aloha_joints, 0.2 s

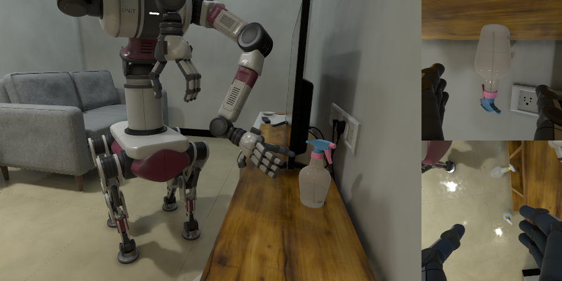R joints 142 9 43 107 -65 -46 35, 536 -52 330, -1 0 -100, 77 64 -1, 80, tips 0 -49 145, 23 47 146, 0 48 147, -23 48 147. L joints 91 10 31 80 14 88 -112, 660 250 120, 84 44 -32, -46 89 0, 126, tips 0 75 145, 23 -74 147, 0 -74 146, -23 -73 147. Torso joints 97. Camera 1196 -312 404, -83 47 -28, 49 87 0
[1.589, 0.177, 0.533, 1.399, 0.237, 1.542, -1.959, 1.00, 0.000, 0.075, 0.145, 0.023, -0.074, 0.147, 0.000, -0.074, 0.146, -0.023, -0.073, 0.147, 2.470, 0.152, 0.754, 1.873, -1.131, -0.797, 0.614, 0.63, 0.000, -0.049, 0.145, 0.023, 0.047, 0.146, 0.000, 0.048, 0.147, -0.023, 0.048, 0.147, 0.097]

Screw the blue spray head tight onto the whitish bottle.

[1.614, 0.184, 0.544, 1.490, 0.242, 1.618, -1.958, 1.00, 0.000, 0.075, 0.145, 0.023, -0.074, 0.146, 0.000, -0.074, 0.146, -0.023, -0.074, 0.146, 2.472, 0.152, 0.754, 1.874, -1.131, -0.796, 0.615, 0.64, 0.000, -0.050, 0.144, 0.023, 0.048, 0.146, 0.000, 0.048, 0.146, -0.023, 0.048, 0.147, 0.097]
